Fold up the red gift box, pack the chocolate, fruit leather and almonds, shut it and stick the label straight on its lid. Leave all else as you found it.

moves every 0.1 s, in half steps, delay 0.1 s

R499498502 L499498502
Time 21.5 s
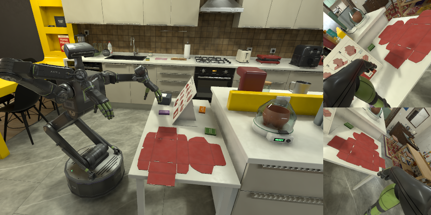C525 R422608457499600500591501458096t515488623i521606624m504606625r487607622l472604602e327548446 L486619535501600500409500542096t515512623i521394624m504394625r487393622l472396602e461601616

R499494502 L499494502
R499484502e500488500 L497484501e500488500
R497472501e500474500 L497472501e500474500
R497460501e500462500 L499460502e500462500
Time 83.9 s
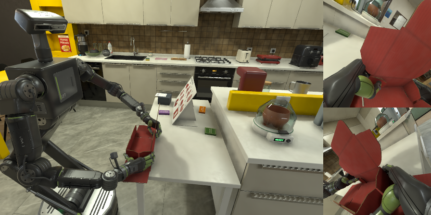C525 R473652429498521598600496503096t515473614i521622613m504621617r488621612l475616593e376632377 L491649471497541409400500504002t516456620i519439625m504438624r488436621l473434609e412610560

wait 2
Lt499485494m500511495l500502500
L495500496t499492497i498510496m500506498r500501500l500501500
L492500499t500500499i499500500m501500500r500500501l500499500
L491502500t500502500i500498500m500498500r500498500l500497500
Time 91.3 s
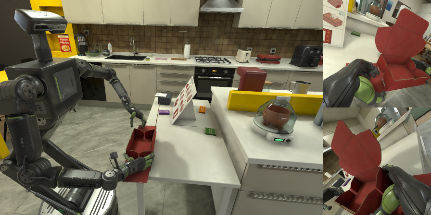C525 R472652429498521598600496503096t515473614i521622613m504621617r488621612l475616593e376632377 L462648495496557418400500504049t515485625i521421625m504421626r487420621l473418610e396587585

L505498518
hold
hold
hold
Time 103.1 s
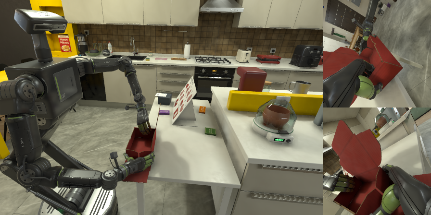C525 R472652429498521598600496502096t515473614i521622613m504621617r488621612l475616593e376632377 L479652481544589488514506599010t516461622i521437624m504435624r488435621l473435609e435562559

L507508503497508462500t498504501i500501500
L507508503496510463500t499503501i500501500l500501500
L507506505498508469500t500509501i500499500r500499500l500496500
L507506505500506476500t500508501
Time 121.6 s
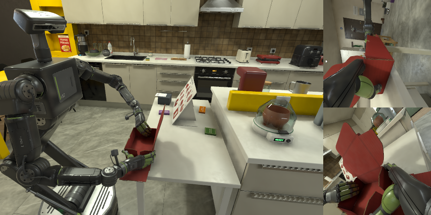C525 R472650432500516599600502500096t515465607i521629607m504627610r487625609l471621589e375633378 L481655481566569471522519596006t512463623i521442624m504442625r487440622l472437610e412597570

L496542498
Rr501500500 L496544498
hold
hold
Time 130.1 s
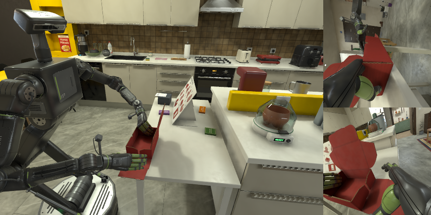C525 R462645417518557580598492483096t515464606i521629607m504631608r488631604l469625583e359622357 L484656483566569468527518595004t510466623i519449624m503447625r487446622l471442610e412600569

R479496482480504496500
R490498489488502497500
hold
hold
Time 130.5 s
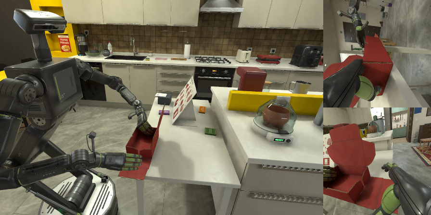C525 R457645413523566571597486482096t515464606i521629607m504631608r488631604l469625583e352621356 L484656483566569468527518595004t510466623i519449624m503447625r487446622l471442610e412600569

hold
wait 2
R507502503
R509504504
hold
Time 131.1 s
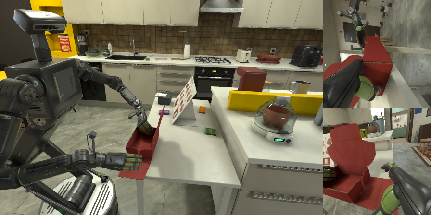C525 R458645413522566572597486482096t515464606i521629607m504631608r488631604l469625583e353621357 L484656483566569468527518595004t510466623i519449624m503447625r487446622l471442610e412600569

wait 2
Ri500499501
Rt500504505i500494506m500496503r500499501
Rt503511511i500489511m500489510r500493507l500497504
Rt499520514i500483513m500486512r500487511l501490511
Rt502518510i500484510m500485511r499485512l501487513
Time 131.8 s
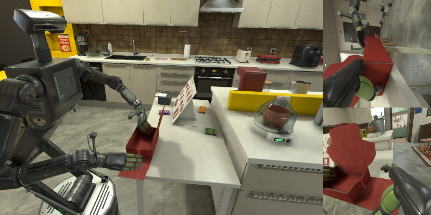C525 R458645413522566572597486482096t516469612i521624613m504626613r488629607l469624584e353622357 L484656483566569468527518595004t510466623i519449624m503447625r487446622l471442610e412600569

Rt500512506i500487507m500488507r500484510l502485513
Rt500506502m500490504r500488506
Rr500493503l501493505
Rm500497501
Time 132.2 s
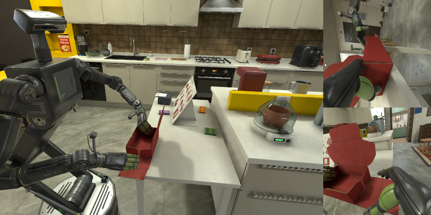C525 R458645413522566572597486482096t516488623i521605625m504608624r488608621l472607601e353622357 L484656483566569468527518595004t510466623i519449624m503447625r487446622l471442610e412600569

R497506501496502498500
R487512501490506493500
R474520500481510489500i500502499
R462526501476512485500
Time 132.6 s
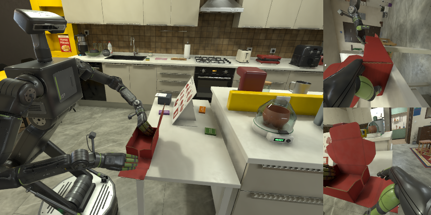C525 R457646413525568569597483481096t516488623i521604625m504606625r487607621l472604602e350623359 L484656483566569468527518595004t510466623i519449624m503447625r487446622l471442610e412600569

R456528500472514484500
R456530500470514483500
R456532500470514483500
R456532500470514483500
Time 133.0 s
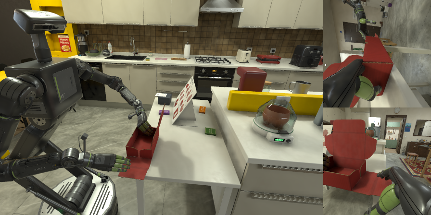C525 R448652412541576551591467476096t516488623i521602626m504606625r487607621l472604602e334626373 L484656483566569468527518595004t510466623i519449624m503447625r487446622l471442610e412600569

R455532502470514483500
R458530501471514481500
R456532500471514481500
R456532500472514484500
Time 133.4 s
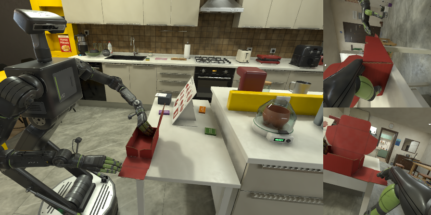C525 R437659411558577526581447475096t516488623i521602626m504606625r487607621l472604602e315624398 L484656483566569468527518595004t510466623i519449624m503447625r487446622l471442610e412600569

R467540501472512484500
R490552498470506485500
R504562495468502484500e522514540
R508562492466502483500e530520522
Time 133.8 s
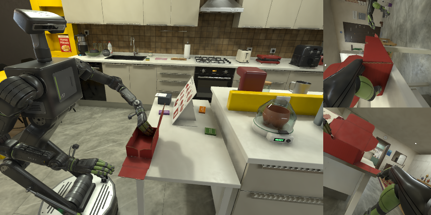C525 R432667410568573507573434482096t516488623i521602626m504606625r487607621l472604602e312622412 L484656483566568468527518595004t510466623i519448624m503447625r487446622l471442610e412600569

R517552492473502486500e535524504
R537534490487502490500e542528488
R548516490495500491500e540528478
R545504491499500493500e534522478
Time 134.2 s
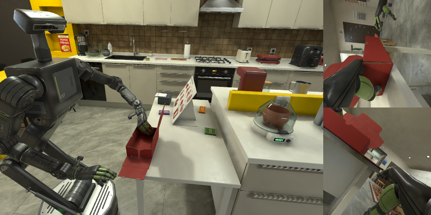C525 R436678407576565493565424494096t516488623i521602626m504606625r487607621l472604602e320627413 L484656483566569468527518595004t510466623i519448624m503447625r487446622l471442610e412600569

R533486490499496497500e514510473
R517464490501490503500e491496461
R506454487501480507500e479488432
R502458481499472513500e483482394
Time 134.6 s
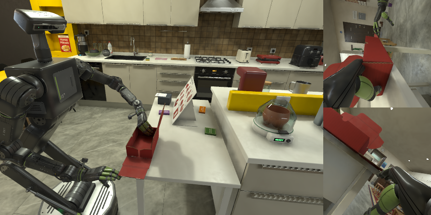C525 R442673406577563497563422497096t516488623i521602626m504606625r487607621l472604602e323629403 L484656483566569468527518595004t510466623i519448624m503447625r487446622l471443610e412600569

R503464479498468514500t499507502i500501500m500499500r500495500l500497502
R506464481501466513500t499511503i500499500m500498500
R509462484500466511500t500503501m499496500
R514460493499464508500
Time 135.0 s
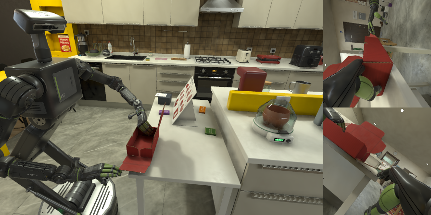C525 R442666403571570512569428512094t515494624i521601626m505603625r487603621l472602604e323625381 L484656483566569468527518595004t510466623i519448625m503447625r487446622l471443609e412600569

R518460499499462506500m499499500
R520458500498462504500i500501500
R520458500498464504500t500503501i500499501m500499500r500495500l500496502
R519458502498464504500t500515503i500492502m500497500
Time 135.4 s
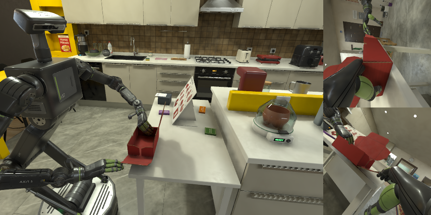C525 R444657403560573532565432534092t515493624i521601626m504599626r487602621l472601604e340609347 L484656483566569468527518595004t510467623i519448625m503448625r487447622l472444609e412600569

R522462505498462504500t500529502i499485502m501494500r500496500
R526466511498462505500t501537499i499482502m501492500
R529468515496464505500t501527497i500489500
R528468516497464503500t501514495i500494497m500494499
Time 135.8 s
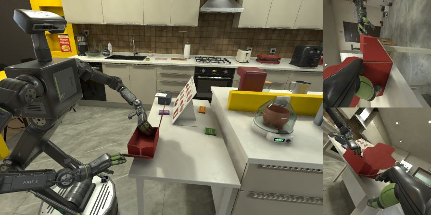C525 R447650405549575544556434550051t516521627i520582629m504591626r487597621l472598606e356596336 L484656483566569468527518595004t510466623i519448625m503448625r487447622l472444609e412600569

R523470517497466503500t499472499i501516497m500501500r500495500l500496502e563464486
R520476515496472505500t499464500i501516497m499509499r500499500l500499500
R515484511498482504500i501516497m499512499r500501500
Ri500507498m500510499l500502499
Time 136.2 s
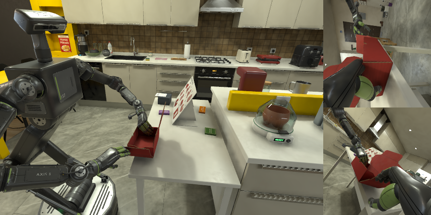C525 R451644409536578552544437564064t515510625i521588627m504590625r488594621l472595607e370588332 L484656483566569468527518595004t510466623i519448625m503448625r487447622l472444609e412600569

Ri500504499m500507500
hold
Rm500502500
R511498509499494502500t500505500i500495500m500496500r500495500l500498501
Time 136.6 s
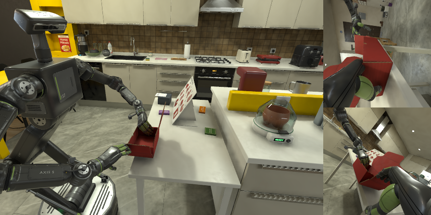C525 R451643409534578553542437565084t515498624i521596625m504599625r487596621l473595607e372587332 L484656483566569468527518595004t510466623i519448625m503448625r487447622l472444609e412600569

R522494519499486502500m500495500
R537488529500480500500m500495500
R549482543500472500500t500502500m500499500
R555480548499468502500t500512500i500494500m500497500r500495500l500496501
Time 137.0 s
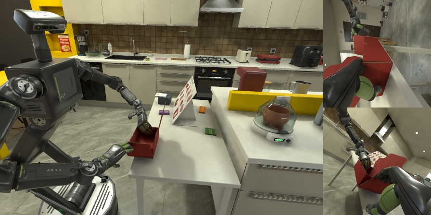C525 R456641414527577557534437570074t516503624i521590625m504594625r488591621l473593608e382589335 L484656483566569469527518595004t510467623i519448625m503448625r487447622l472444609e412600569

R555480548499468502500t501524499i500488500m500494500
R546488544500474500500t501533495i500483499m500490499
R530498535502484501500t499493500i500502500m500496500
R519506526502492501500
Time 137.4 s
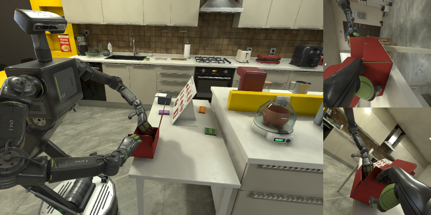C525 R465638423515578561519437575041t516526623i521577625m504586625r488587621l473589609e395591341 L484656483566569469527518595004t510467623i519448625m503448625r487447622l472444609e412600569

R516508522503494499500t499480502m500502501
R516510524t500498500i500499500m500495500r500494500l500495500
R514512523500498500500m500495500
R511514520500498500500l500496500
